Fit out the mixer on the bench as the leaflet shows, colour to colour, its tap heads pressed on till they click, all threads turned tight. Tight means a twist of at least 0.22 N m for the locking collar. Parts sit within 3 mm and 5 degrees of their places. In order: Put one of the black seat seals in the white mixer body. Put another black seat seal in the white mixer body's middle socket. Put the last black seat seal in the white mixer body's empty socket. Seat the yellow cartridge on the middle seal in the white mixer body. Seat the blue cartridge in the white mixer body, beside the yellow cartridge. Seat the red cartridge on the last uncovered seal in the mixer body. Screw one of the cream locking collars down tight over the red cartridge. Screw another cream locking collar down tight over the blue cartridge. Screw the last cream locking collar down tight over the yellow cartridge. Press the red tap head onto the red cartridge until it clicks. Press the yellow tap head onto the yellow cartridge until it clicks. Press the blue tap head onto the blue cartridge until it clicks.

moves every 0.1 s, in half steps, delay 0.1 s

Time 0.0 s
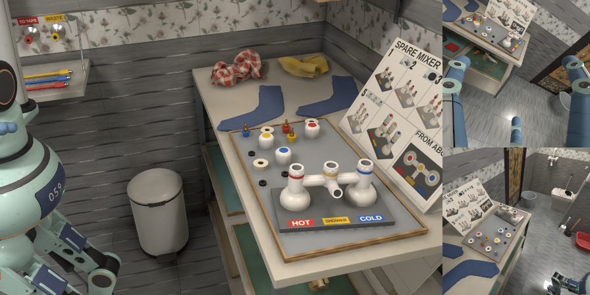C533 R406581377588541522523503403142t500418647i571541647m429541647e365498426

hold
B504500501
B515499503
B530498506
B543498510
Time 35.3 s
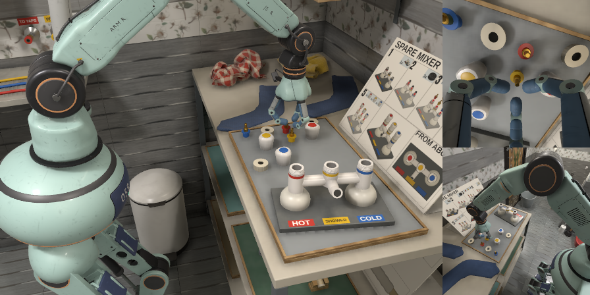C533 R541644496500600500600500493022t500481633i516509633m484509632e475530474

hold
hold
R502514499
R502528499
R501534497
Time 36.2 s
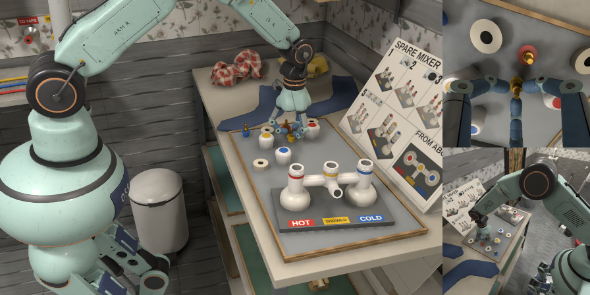C533 R541652496500600500600500493022t500481633i516509633m484509632e478535474

hold
hold
R500500500t500505500i495498500m504498500
hold
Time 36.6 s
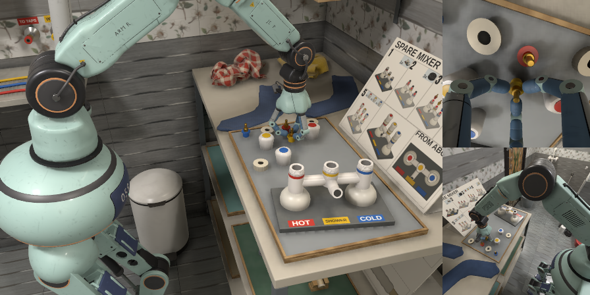C533 R541654496500600500600500493021t500481633i516509633m484509632e479535474

Rt500505500i495497500m504498500
Rt500505500i495497500m504498500
Ri495497500m504498500
Rt500500499i499499499m501499499
Rt500502497i496497496m504498497
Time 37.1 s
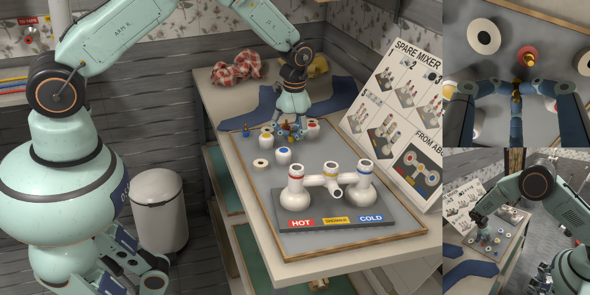C533 R541654496500600500600500493010t500487634i511507634m488507633e479535474

Rt500505495i492495493m507496494
Rt500507495i491495492m509495493
Rt500506496i491495493m508495494
Ri492495494
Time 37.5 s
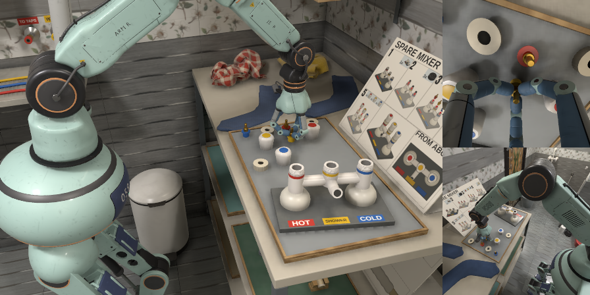C533 R541654496500600500600500493009t500487632i510506632m489506632e479535474

Rm508496495
Rt500504498i493496496m507497496
R500498500t500503498i495497497m505498497
R500490496
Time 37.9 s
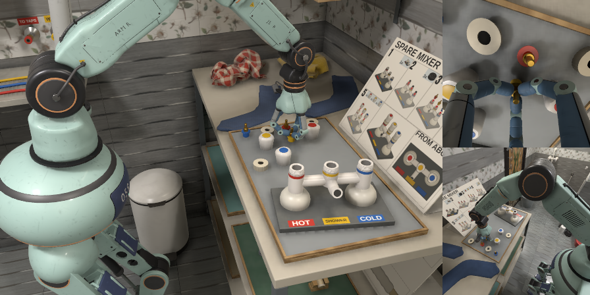C533 R541654496500600500600500493009t500488632i510506632m489506632e479535474

R501480488m505497497
R503470470i494497496
R509460449
R512450428
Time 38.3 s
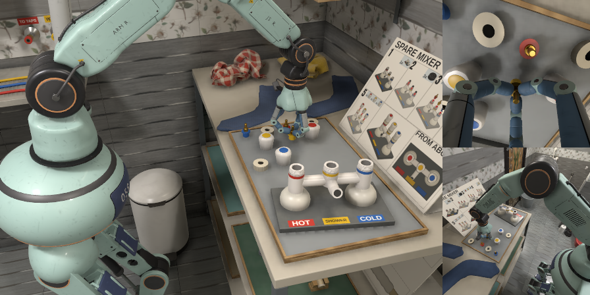C533 R542648491500600500600500493009t500487632i510506632m488506632e477531470

R513446414
R513448405
R514450403500500500500
R516450402
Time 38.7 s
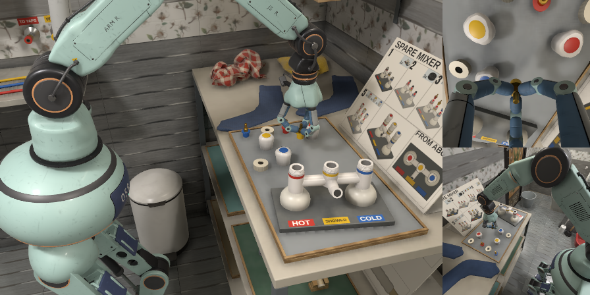C533 R544639475500600500600500493009t500487632i510506632m488506632e474526463

R516452402
R516454402
R515456400
R515460400
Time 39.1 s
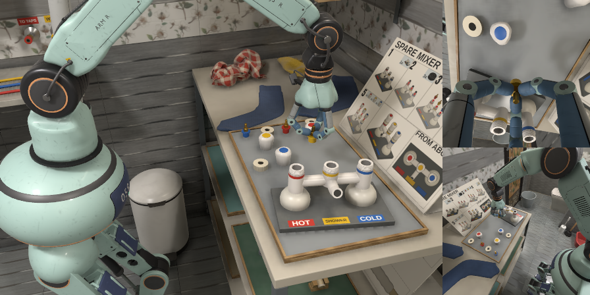C533 R547628453500600501600500493009t500487632i510506632m488506632e472522453

R516464402
R514476412
R511488429
R507504455
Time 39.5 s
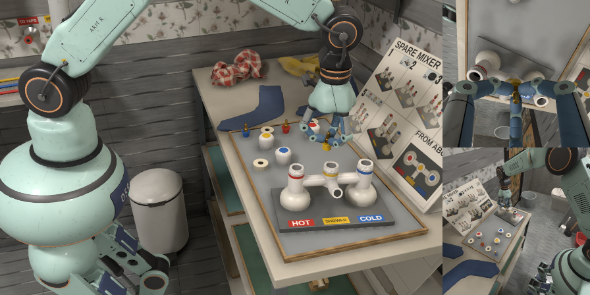C533 R550620432500600501600500493009t500487632i510506632m488506632e472523444

R502516481
R500514496
hold
hold
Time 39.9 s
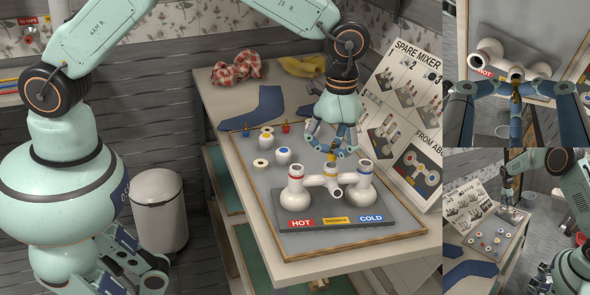C533 R551622426500600500600500493009t500487632i510506632m488506632e473525441

R501500502
hold
hold
R500508500
R502514499
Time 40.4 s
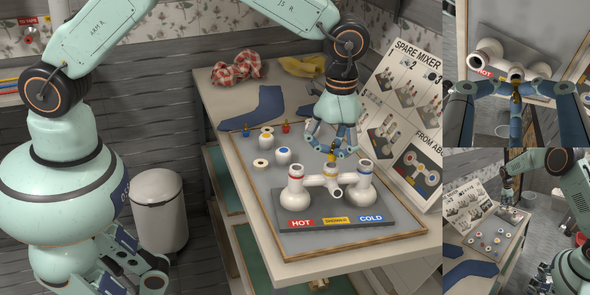C533 R551622426500600500600500493009t500487632i510506632m488506632e473525441

R503516501
R500516500
R498518501
R500518500
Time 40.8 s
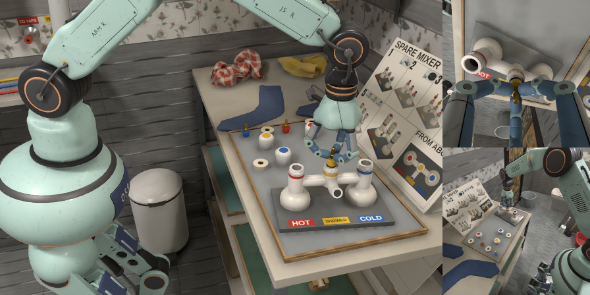C533 R551626426500600500600500493009t500487632i510506632m488506632e475526441

R500520500
R500518500
hold
hold
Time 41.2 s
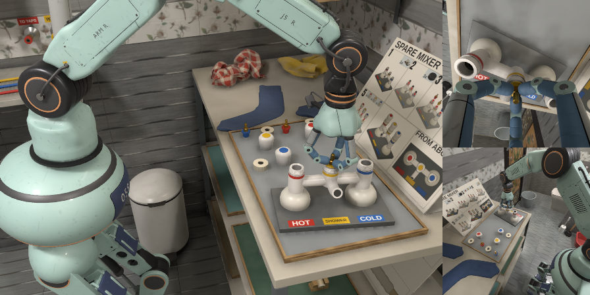C533 R551630426500600500600500493009t500487632i510506632m488506632e476528441

hold
R500502500t500502499i497498498m503499498
Rt500500501i499500500m501500500
Rt500498500i502501500m498501500
Rt500496500i504502500m496502500
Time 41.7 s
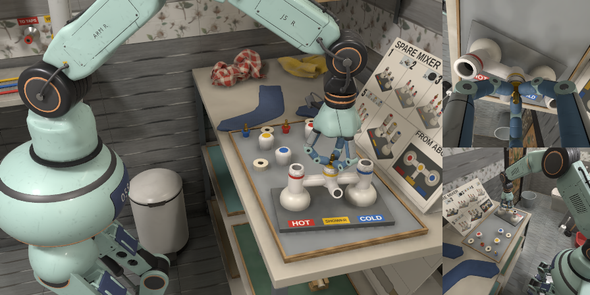C533 R551630426500600500600500493010t500487632i511506632m488507632e476528441

Rt500495500i504502500m496502500
hold
Rt500498500i503502500m499501500
Rt500499500i503502500
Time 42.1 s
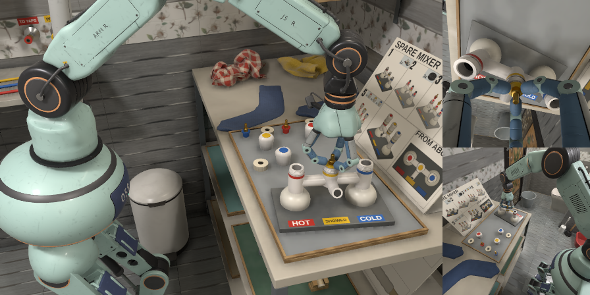C533 R551630426500600500600500493019t500482632i515508632m484509632e476528441

R500500500
Ri501501500
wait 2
R500490500
R500478500m499501501
R497458504
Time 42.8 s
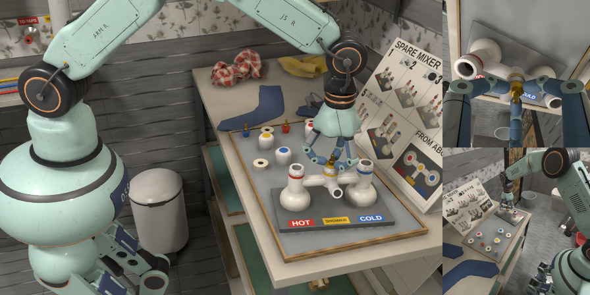C533 R551629426500600500600500493021t500482632i517510632m484509632e475527441

R493442512
R480442538
R467454562
R457476578
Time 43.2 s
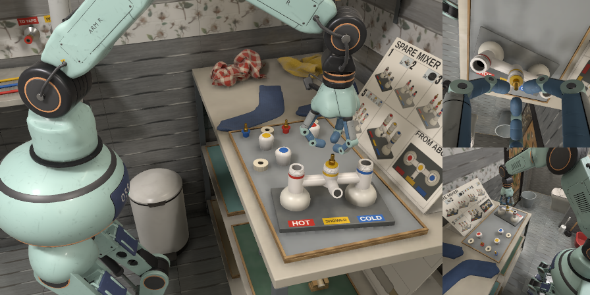C533 R549619430500600500600500493022t500481632i517510632m483510633e471521443

R452500587
R451516589
R452520587
R452524587
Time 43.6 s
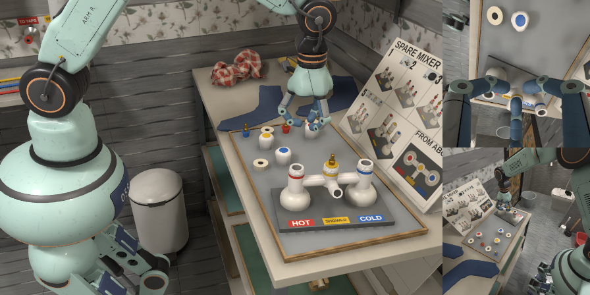C533 R539617448500600500600500493022t500481632i517510632m483510633e463514451

R452528587
R453528584
R452530585
R453532584
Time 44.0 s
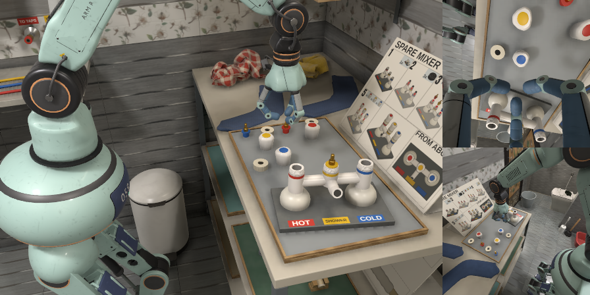C533 R529623467500600500600500493022t500481632i517510632m483510633e459511458

R454534586
R453534584
R455536583
R454538581
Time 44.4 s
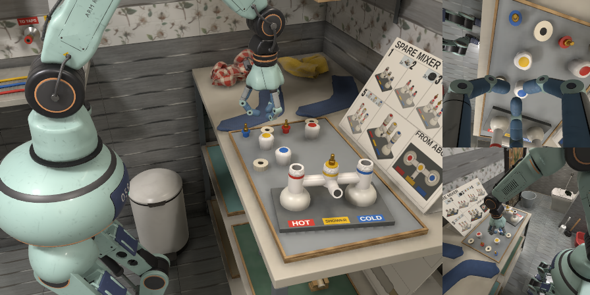C533 R518631488500600500600500493022t500481632i517510632m483510633e457511468

R455540579
R465540565
R473540550
R484532527
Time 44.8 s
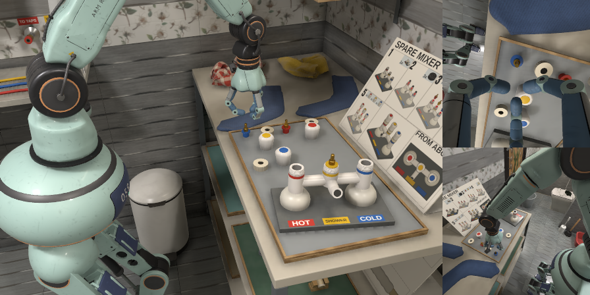C533 R510639502500600500600500493022t500481632i517510632m483510633e458513474

R494524510
R499514503
R500506500
hold
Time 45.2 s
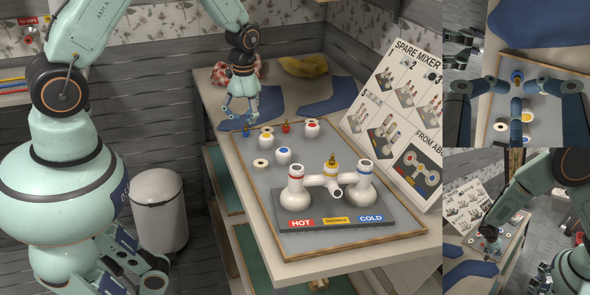C533 R508645506500600500600500493022t500481632i517510632m483510633e460516477

hold
hold
R503514501
R504528500
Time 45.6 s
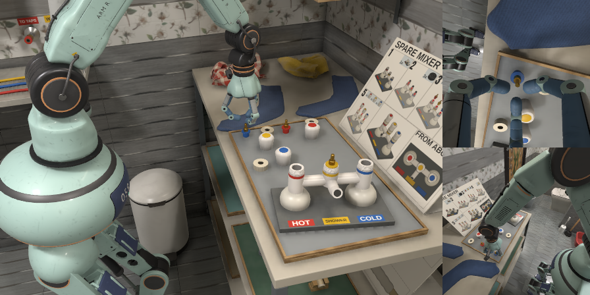C533 R508645506500600500600500493022t500481632i517510632m483510633e460516477

R504534498
R502532499
R500524500
R500516500
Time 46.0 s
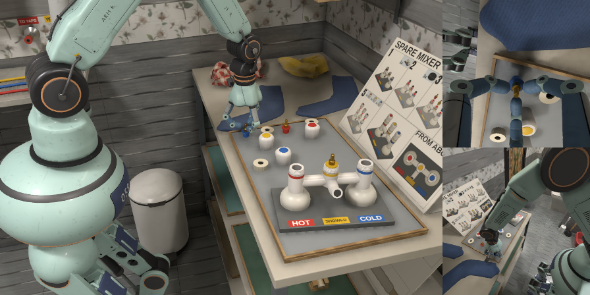C533 R509652506500600500600500493022t500481632i517510632m483510633e464520479

R500510500
hold
R500500500
Rt500505501i496498501m504497500
hold
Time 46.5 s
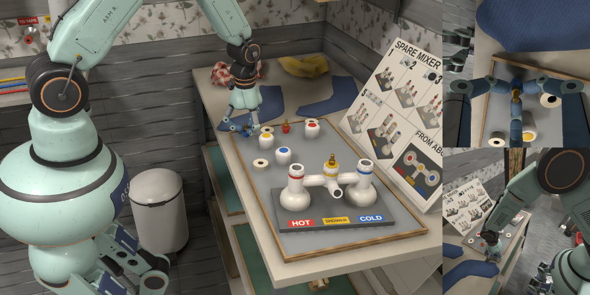C533 R509654506500600500600500493022t500481632i517510632m483510633e465521480

Ri496497500m505497500
Rt500505500i495497500m505498500
Rt500505500i495497500m505498500
Rt500500499i499499499m501500499
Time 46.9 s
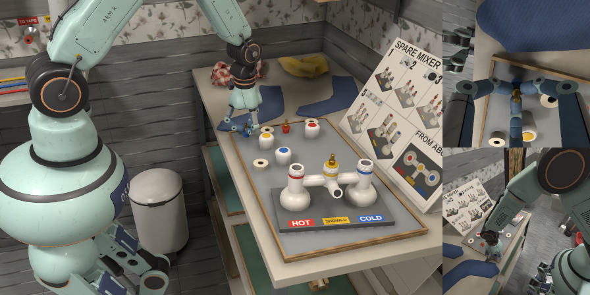C533 R509654506500600500600500493012t500487633i513507633m488507633e465521480

Rt500502497i496497496m504497496
R500502500t500504495i493496493m507495493
Rt500507495i491495493m509495493
Rt500506496
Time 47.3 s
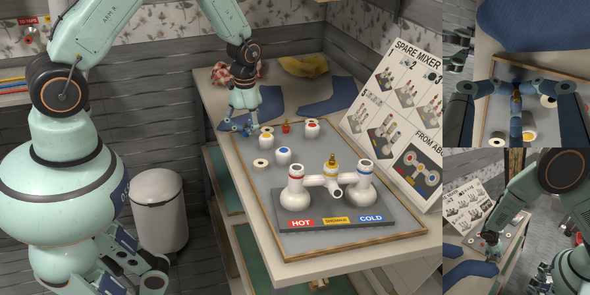C533 R509654506500600500600500493009t500488632i511506632m489506632e465521480

Rt500505497
hold
Rm508496495
R500498500
R500490500
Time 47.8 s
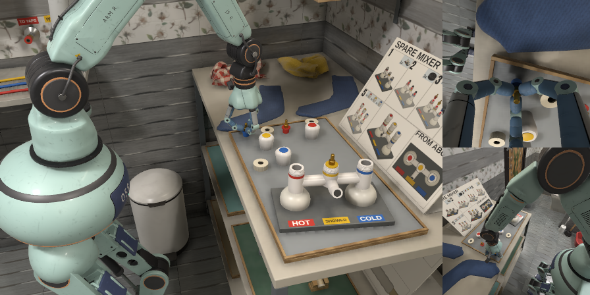C533 R509654506500600500600500493009t500488632i511506632m489506632e465521480

R503478496
R510464484
R523452469
R539448451
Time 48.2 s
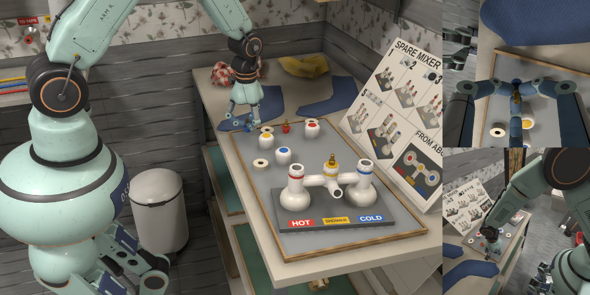C533 R510648504500600500600500493009t500488632i511506632m489506632e463518478

R552450438
R559454428
R562460424
R561464423
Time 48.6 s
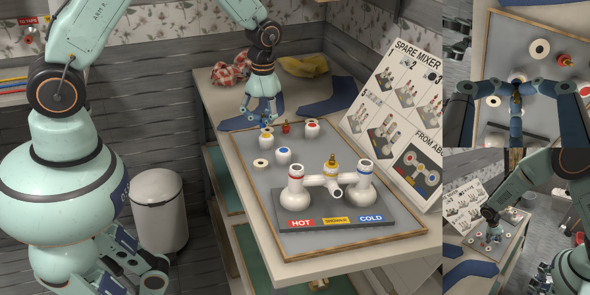C533 R521637490500600501600500493009t500488632i511506632m489506632e462515469

R562466420
R561468423
R563470422
R562472420
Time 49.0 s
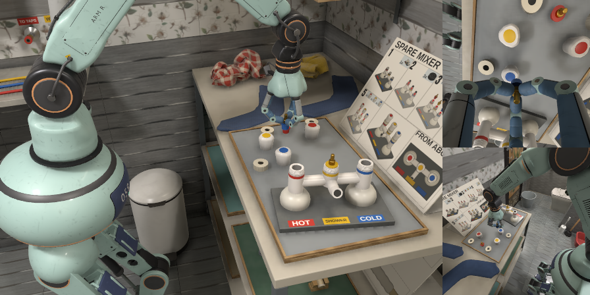C533 R535630472500600501600500493009t500488632i511506632m489506632e465516462

R562474420
R564474421
R564476421
R564478419
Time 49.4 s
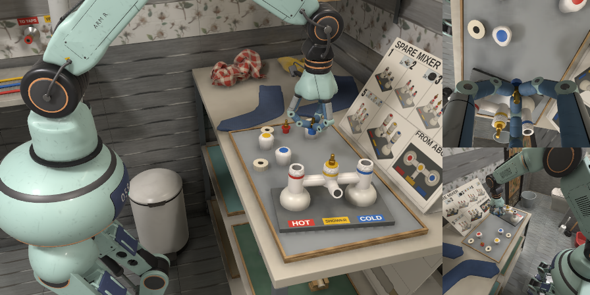C533 R548624455499600501600501493009t500488632i511506632m489506632e471521454

R564480419
R564484419
R563488422
R556496431
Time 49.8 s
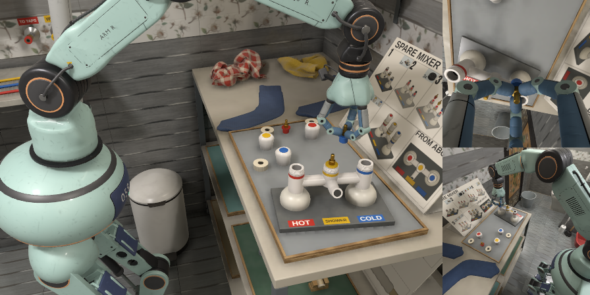C533 R562620437499600500600501493009t500488632i511506632m489506632e478531447

R544504444
R526512466
R513516485
R505512496
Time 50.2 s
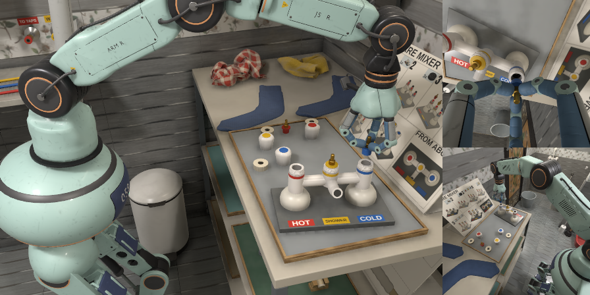C533 R570621426499600500600501493009t500488632i511506632m489506632e485543441

R500506500
hold
hold
hold
R500508500
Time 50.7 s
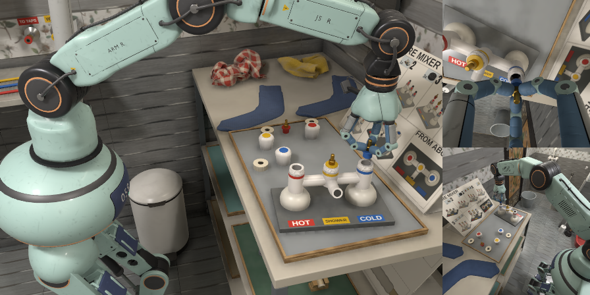C533 R570622426500600500600500493009t500488632i511506632m489506632e486544440

R500516500
R500516500
R500514500
R500518500
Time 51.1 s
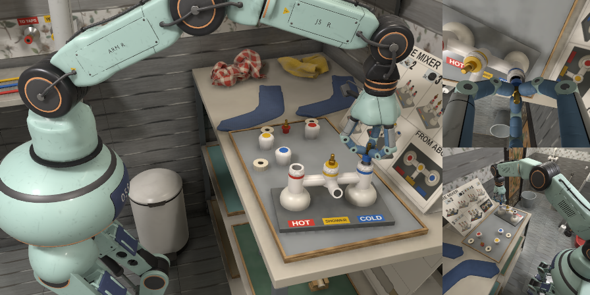C533 R570625426500600500600500493009t500488632i511506632m489506632e486545440

R498520501
R500520500
R500518500
hold
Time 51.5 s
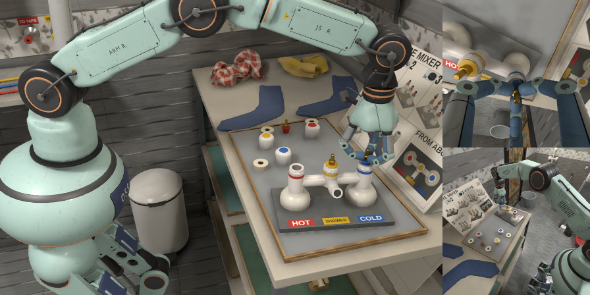C533 R570629426500600500600500493009t500488632i511506632m489506632e487546440

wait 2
Rt500504498i494497496m507497496
Rt500501500i498499499m502499499
Rt500499500i501500500m499500500
Rt500497500i503502500m497502500
R500502500t500495500i504502500m496502500
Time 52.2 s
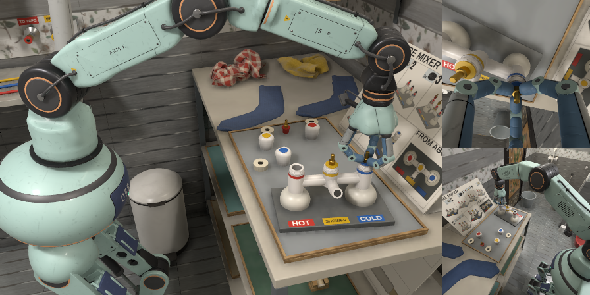C533 R570630426500600500600500493011t500487632i512507632m488506632e487546440

hold
Rt500497500i502501500
Rt500498500
Rm499501500
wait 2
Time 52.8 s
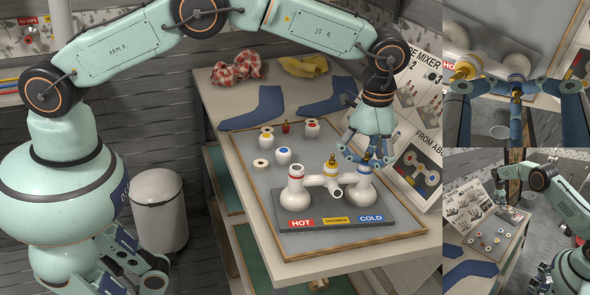C533 R570630426500600500600500493020t500482632i516509632m485509632e487546440

hold
R500490500
R500476500
R498454505
R493438514i501501501
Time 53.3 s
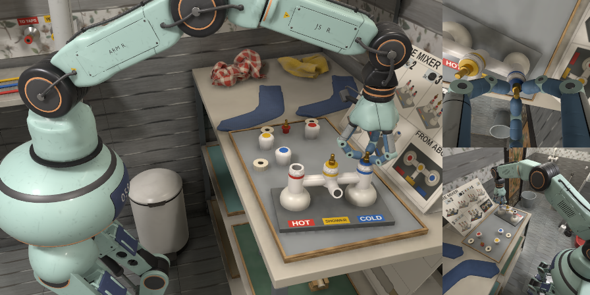C533 R570626426500600500600500493020t500482632i516509632m484509632e487545440

R483442543t500499501m499501501
R471460575
R464484597
R460506603
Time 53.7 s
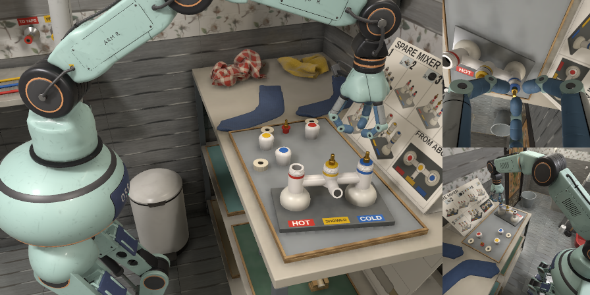C533 R564616441500600500600500493022t500481633i516510633m484509632e480533448

R459520601
R460526598
R460530598
R462532598
